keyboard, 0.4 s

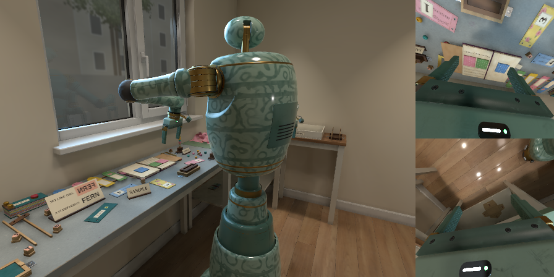R 574 381 1557, 0 100 0, -73 0 -68, 110. L -199 305 1211, -17 98 9, -50 0 -87, 110. Base. Camera 1268, 0 24 97, 100 0 0

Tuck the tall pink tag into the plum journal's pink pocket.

R> a1 f36 k1 L> f36
